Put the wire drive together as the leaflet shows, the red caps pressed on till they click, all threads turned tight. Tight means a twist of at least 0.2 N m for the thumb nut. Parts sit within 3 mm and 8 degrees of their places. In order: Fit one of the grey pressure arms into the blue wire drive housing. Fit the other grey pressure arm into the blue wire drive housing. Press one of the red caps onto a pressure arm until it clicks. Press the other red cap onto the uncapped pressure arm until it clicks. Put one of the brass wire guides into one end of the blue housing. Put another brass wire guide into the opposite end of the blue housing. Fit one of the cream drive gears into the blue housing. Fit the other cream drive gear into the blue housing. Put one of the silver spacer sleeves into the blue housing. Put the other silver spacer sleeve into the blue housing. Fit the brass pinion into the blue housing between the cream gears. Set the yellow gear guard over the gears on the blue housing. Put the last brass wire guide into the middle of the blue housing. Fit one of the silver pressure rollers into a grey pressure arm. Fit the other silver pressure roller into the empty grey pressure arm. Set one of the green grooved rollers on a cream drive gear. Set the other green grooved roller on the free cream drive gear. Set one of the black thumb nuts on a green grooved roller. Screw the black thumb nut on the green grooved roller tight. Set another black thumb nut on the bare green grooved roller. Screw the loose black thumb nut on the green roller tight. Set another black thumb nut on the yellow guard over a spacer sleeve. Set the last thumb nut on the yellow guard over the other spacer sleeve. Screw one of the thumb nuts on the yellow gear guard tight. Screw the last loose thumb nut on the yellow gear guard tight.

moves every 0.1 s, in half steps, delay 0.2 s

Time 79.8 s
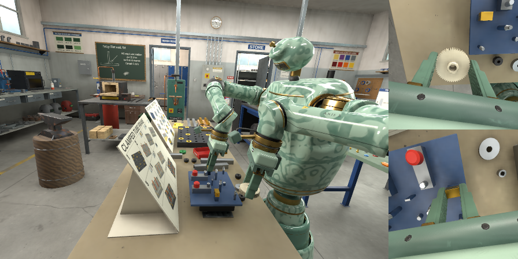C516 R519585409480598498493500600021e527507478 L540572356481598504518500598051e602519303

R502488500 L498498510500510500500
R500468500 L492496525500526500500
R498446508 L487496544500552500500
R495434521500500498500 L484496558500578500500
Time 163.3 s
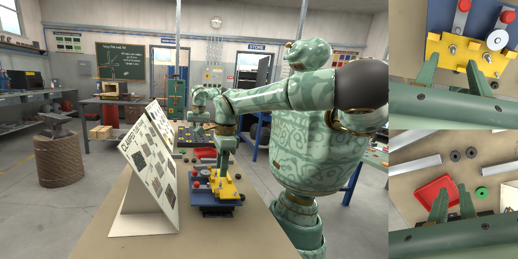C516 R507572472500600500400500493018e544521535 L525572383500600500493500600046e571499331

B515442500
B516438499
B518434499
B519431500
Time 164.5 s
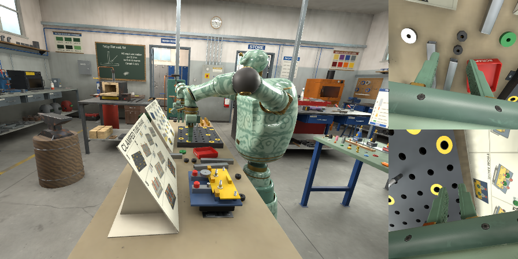C516 R479572551500600500400500493018e516521613 L497572463500600500494500600046e543499409

B517436499
B516440499
B515444500
B514448500
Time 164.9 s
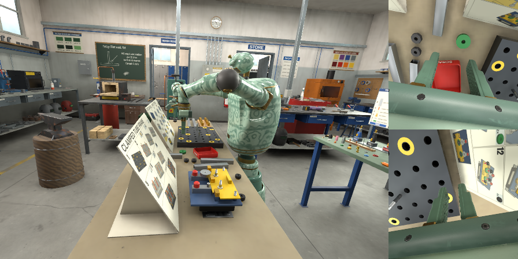C516 R470572576500600500400500493018e507521641 L488572487500600500494500600046e533499437

B512454500
B511460499
B509466500
B507472500
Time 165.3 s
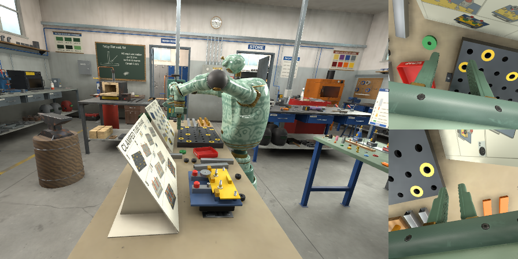C516 R463572599500600500400500494018e499521662 L480572510500600500494500600046e525499458

B506478500
B504486499
B502493500
hold
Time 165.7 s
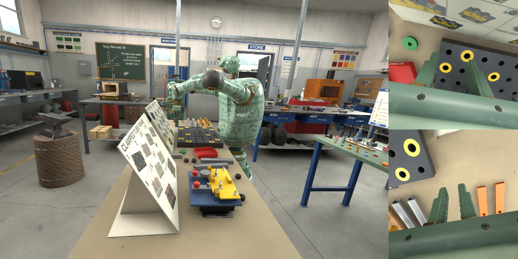C516 R458572613500600500400500494018e495521674 L475572524500600500494500600046e521499470

hold
hold
R495502521500504500538 L507502481500494500510
R489506547498508500500 L517506455500486500500
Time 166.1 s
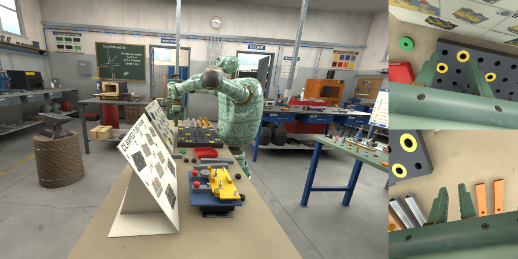C516 R457572614500600500400500494018e495521676 L474572525500600500494500600046e521499472

R482512582496516501500 L528510418500474500500
R474516609494524501500 L536514393500462500500
R470520626492530500500 L542516378500450500500
R469520630491536502500 L545518375500440500500
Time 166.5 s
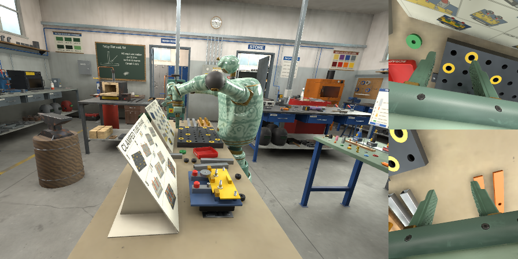C516 R455573623500600499400500499056e498522682 L477573516500600500484500599056e527501466

R469520630491540502500 L545520371498434500500e598542441
R467518628491540504500 L543518373498430500500e594552453
R466520632491542504500 L544518371498426500500e592552460
R466520632493542504500 L544518371498426500500
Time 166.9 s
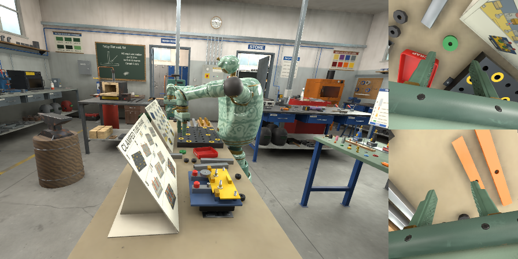C516 R448577649498600492403500524056e507525696 L486577491499600501447499585056e546507452

R467520630493540504500 L544518371498428500500
R467524628494536507500 L544520371499430498500
R469530620496530507500 L544520371499434498500
R472536606497524505500 L543524373496440499500
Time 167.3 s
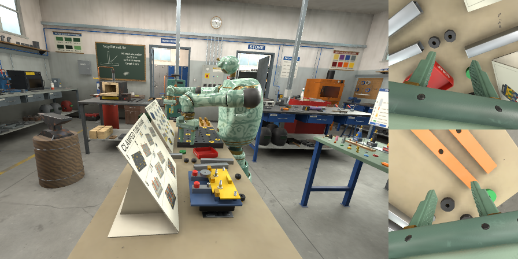C516 R440581676493599486414501551056e514528703 L494581464499600501412499547056e565517446

R481538570499514504500 L541530380496450499500
R490538533501508502500 L536534395498460500500
R496524507 L523536431498474500500
L510536465498488500500
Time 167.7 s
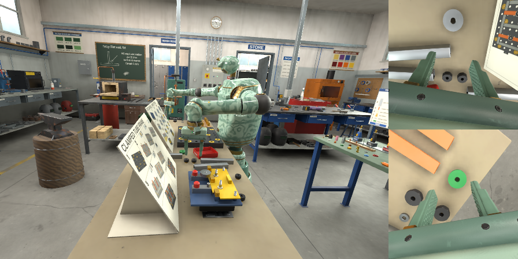C516 R435589697487598484424501565056e514531702 L503586439500600501400500506056e575523445

L503522488498496500500
L501506496
hold
hold
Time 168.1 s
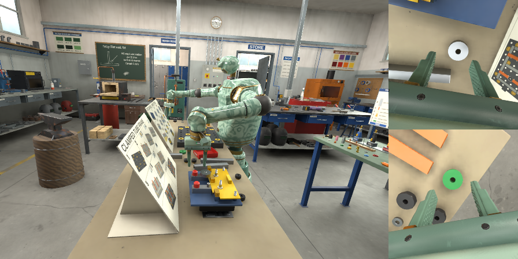C516 R434592698487598485425500566056e514532701 L506592429500600501400500494056e575523445

R494512490 L494514499
R488528483 L488532497
R488548483 L488548497
R494558490 L493554496
R499546498 L498542500
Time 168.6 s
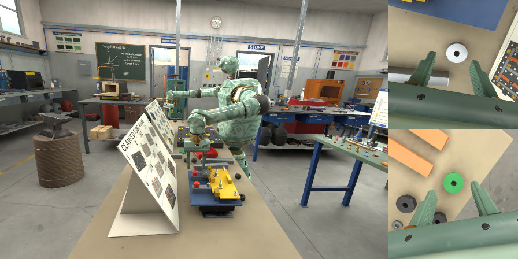C516 R433594696487598485425500566056e512534700 L505596429500600500400500494056e573523445

R500526500 L502524500
R502512500 L502510500
R502504500
hold
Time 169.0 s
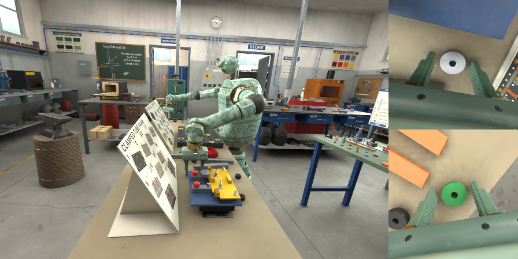C516 R432604695487598485425500566056e510538697 L503604429501600500400501494056e569523446

R502500500500500500460 L500498500500500502460
R502500500500500500460 L500498500500500500460
R500500502500500500460 L502498500500500500460
R500500500500500500490 L500498500500500500490
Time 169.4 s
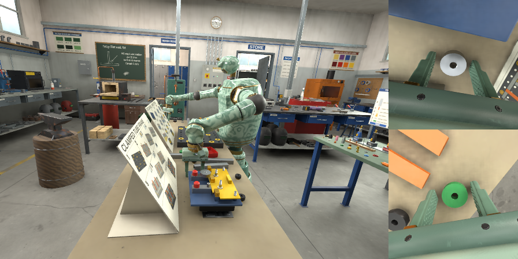C516 R432604695487598485425500566042e510538697 L504605428500600500400500494047e569523446

R500500500500500500490 L500498500500500500490
R500500500500500500490 L500498500500500500490
hold
hold
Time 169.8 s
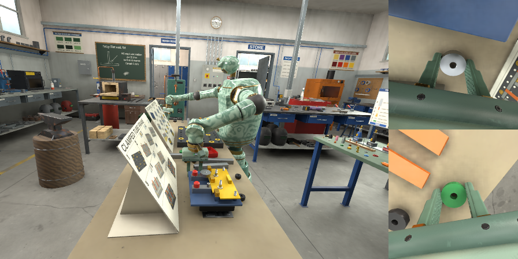C516 R432604695487598485425500566038e510538697 L504605428500600500400500494039e569523446

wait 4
R500500502 L500498502
hold
hold
hold
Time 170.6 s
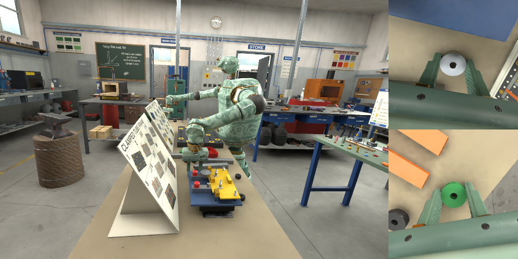C516 R432604695487598485425500566038e510538696 L503605429500600500400500494039e569523446

R500482500 L502476500
R500460498 L501450504
R505432489 L495428519500504500500
R513420472500498500500 L490420543500510500500
R524422444498496500500 L481426578500518500500
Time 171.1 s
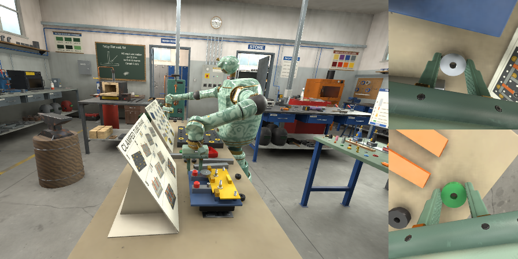C516 R431601695487598485425500566038e510537697 L503600429500600500400500494039e571523445

R535432416498496500500 L474440607500524500500
R541442397498496500500 L470454624500528498500
R545452390498496500500 L469462630500532498500
R546460386498494500500e503484503 L470470635502534499500
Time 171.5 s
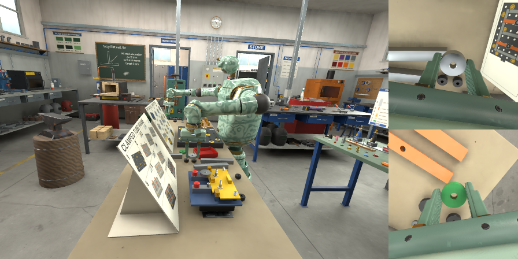C516 R435587687487598485424499565038e515531703 L501587440499600499400499502039e573522445

R548464386499494498500 L469472637502534500500
R548464386 L469472637502532500500
R544468393498496500500 L469472637502532500500
R535474416 L468472634502528500500
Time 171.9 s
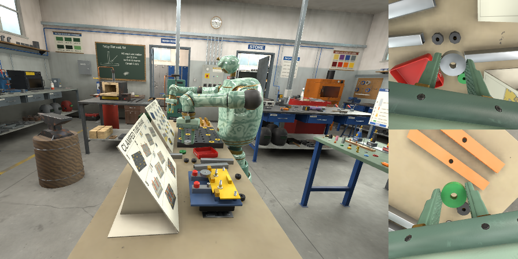C516 R446577662487598485422499562038e517527705 L494579470500600499404500528039e562517447

R524480442 L471474629502524500500
R513490470 L477478604502518500500
R505496489 L485484570500510500500
L493492537
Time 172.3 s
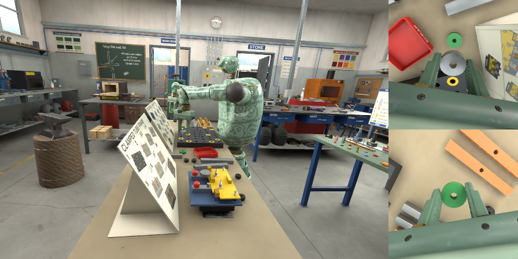C516 R453572645487598485421499561038e514527702 L487574497500600499411500546039e544511453

L499496512502502500500
hold
hold
hold
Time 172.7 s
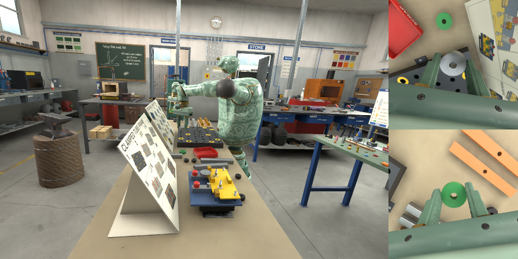C516 R454571644487598484421499561038e513527701 L485572507500600500413500550039e537508456

B500502500
B499506500
B498510500
B497515500
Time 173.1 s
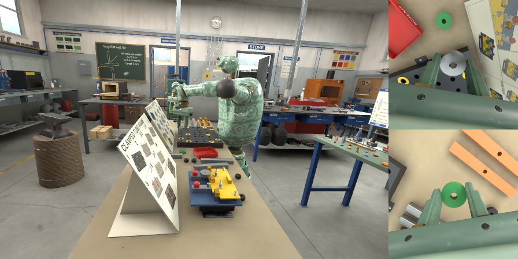C516 R454571644487598484421499561038e513527701 L485572507500600500414500550039e537509456

B497519500
B496524500
B495528501
B494531500
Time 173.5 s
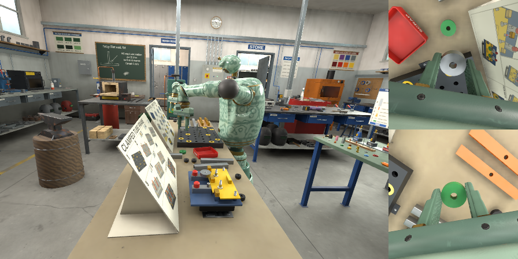C516 R455571638487598484421499561038e515527696 L487572501500600500414500550039e539509450

B493535500
B493539500
B493542501
B492546501
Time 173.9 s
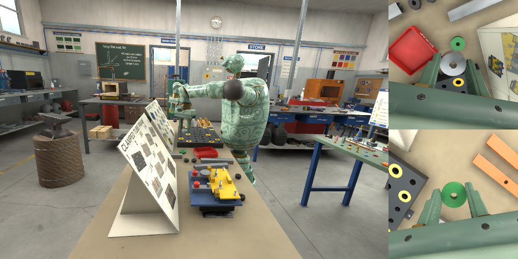C516 R458571625487598484421500561038e518527683 L490572488500600500414500550039e542509438

B491549500
B491551500
L502498500 B490553500
B490556500
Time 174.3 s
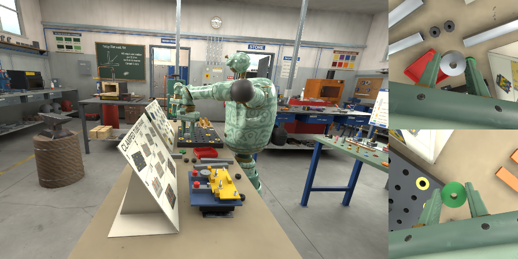C516 R463571606487598484421500561038e522527664 L495572470500600500414500550039e547509419

B490558501
B489560501
B489560500
B489560500
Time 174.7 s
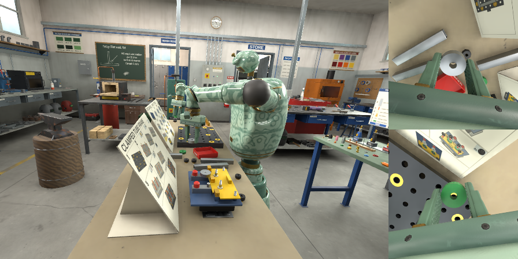C516 R468571587487598484421499561038e528527642 L500572450500600500413500550039e553509397

B489562501
B489561501
B489562500
B489561500
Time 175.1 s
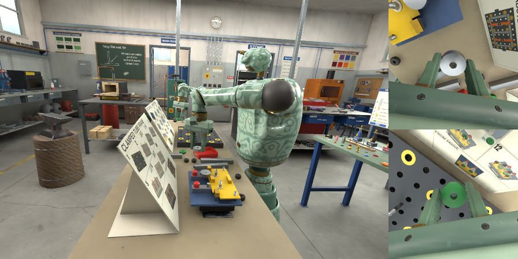C516 R475571559487598484421499561038e535527617 L508572422500600500413500550039e560509372

B489560500
B489559501
B489558501
B490555501
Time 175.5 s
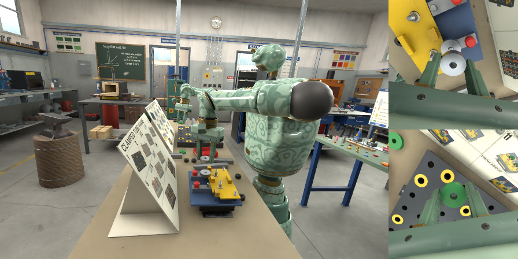C516 R481571537487598484420499561038e541527592 L513572400500600500413500550039e566509347

B491553500
B491550500
B491548500
B492545500
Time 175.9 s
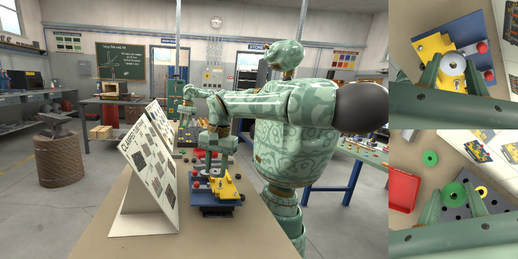C516 R487571513487598485420499560038e547527569 L520572377500600500413500550039e573509324

B493542500
B493539501
B493535501
B494530500
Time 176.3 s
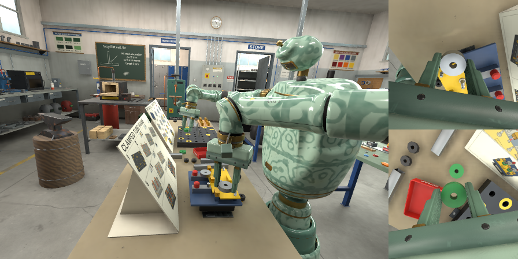C516 R493571492487598485420499561038e552527551 L525572356500600500413500550039e578509306

B495527500
B496523500
B497518500
B498514500
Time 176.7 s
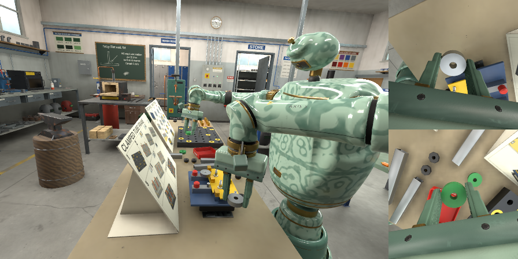C516 R496571479487598484420499560038e555527538 L529572343500600500413500550039e582509293

B498509500
B499505500
hold
hold
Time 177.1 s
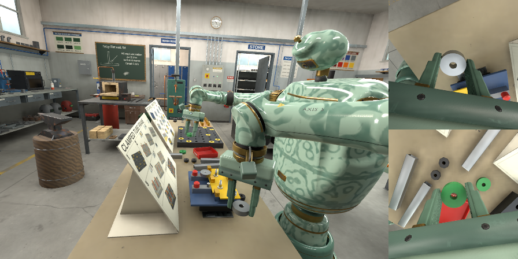C516 R498571473487598485420499560038e557527532 L531572336500600500413500550039e583509287

hold
hold
L495496521500508500500
L486492548500520500500
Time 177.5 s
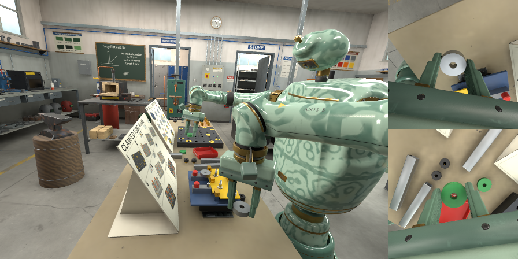C516 R498571473488598484420499560038e557527531 L531572336500600500413500550039e583509286

L474488584500544500500
L465486611500568500500
L461486626500584500500
L460492630502590500500
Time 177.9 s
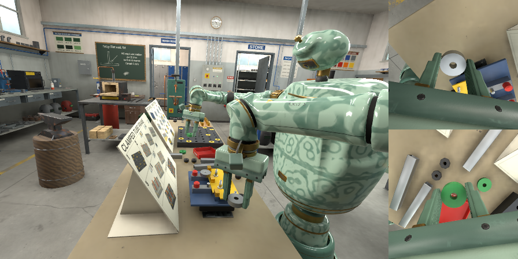C516 R498571473487598485420499560038e557527531 L529571342500600500418500558039e576507291

L462510623502582500500
L468528606502570500500
L480542567502546500500
L491544531501524502500
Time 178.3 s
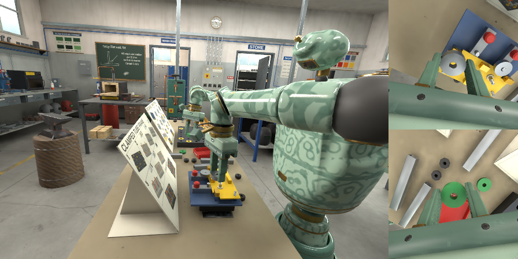C516 R498571473487598484420499560038e557527531 L520570371500600500471500596039e557508310

L498530508
L502514500
L502504499500500500500
hold
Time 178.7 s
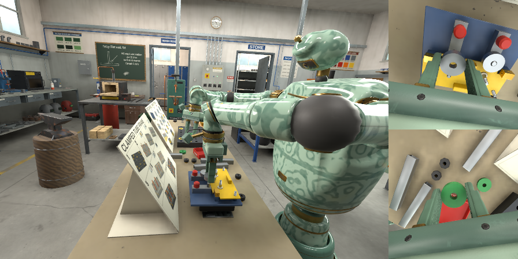C516 R498571473487598484420499560038e557527531 L517578380500600500492500600039e552514317

hold
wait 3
L502498499
hold
hold
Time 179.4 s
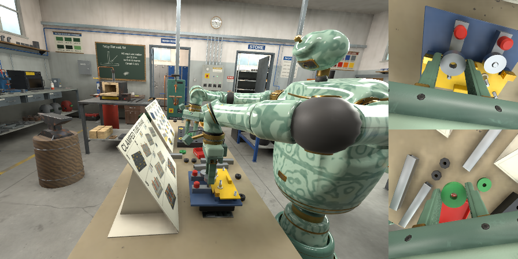C516 R498571473487598484420499560038e557527531 L517579380500600500492500600039e552515317

hold
L498502501
L496504501
L496504501
L496504501
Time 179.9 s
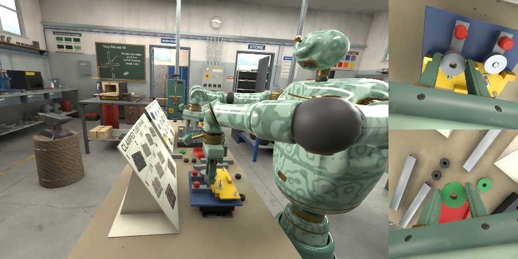C516 R498571473487598484420499560038e557527531 L517579380500600500492500600039e552515317

L498508501
L500512500
L502514500
L502516500
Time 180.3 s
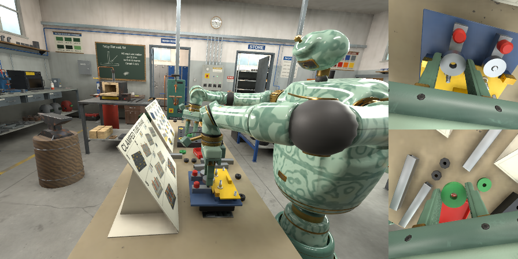C516 R498571473487598484420499560038e557527531 L516580380500600500492500600039e551516318

L502518500
L500518498
hold
L502504499
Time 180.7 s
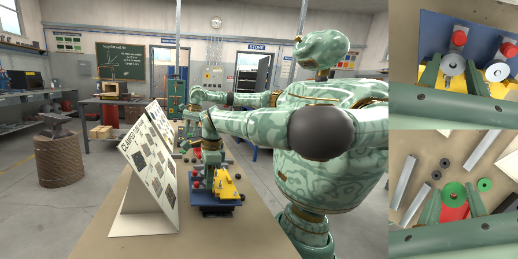C516 R498571473487598484420499560038e557527531 L516584381500600500492500600039e551518318

L502502500
hold
L502502500500500500510
L502502500500500500507
hold
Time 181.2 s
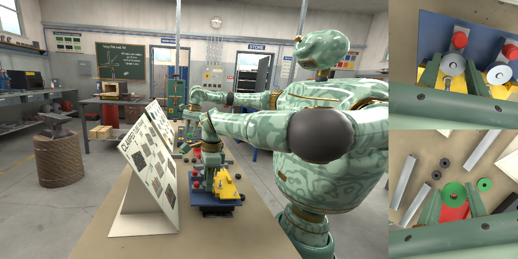C516 R498571473487598484420499560038e557527531 L516585380500600500492500600039e551519318

hold
R503498497500498500500 L500496498
R510496478500490500500 L500478500
R518496453500474500500 L502458499
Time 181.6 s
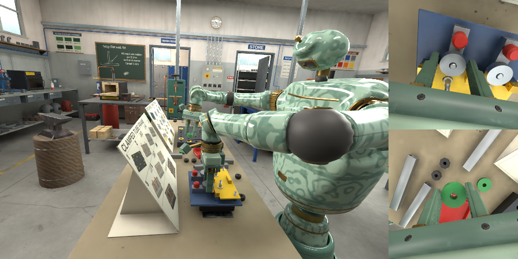C516 R498571473488598484420499560038e557527531 L516586380500600500492500600046e551519318

R530494419500448500500 L513438491
R541492391500422500500 L524428477
R547492382500404500500 L548436454
R546492386500396500500 L572452431
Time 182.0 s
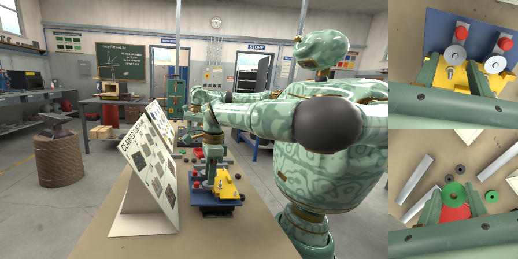C516 R502571461492598482407499537038e553527528 L517576379499600500492500600046e552514317

R545492391498394500500 L590472417
R542492395498392500500 L595486412
R541494399500390500500 L595500414
R541492399500392502500 L587508420
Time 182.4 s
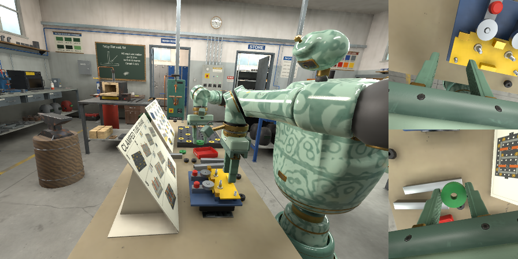C516 R511570440505598481404500473038e543524514 L529568367499600500492500600046e563507303

R542494393498392501500 L566518440
R543498391498396501500 L542524463
R540506394500408502500 L520518484
R538514402500424502500 L507508496
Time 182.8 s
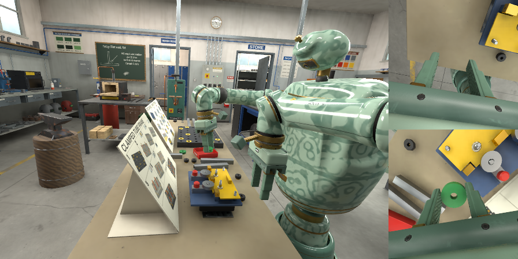C516 R521569416518598492459500409038e534519492 L547570351499600500492500600046e581510287

R526522436500454502500 L502500500500500498500
R513528470498476500500
R502524492
R500514500
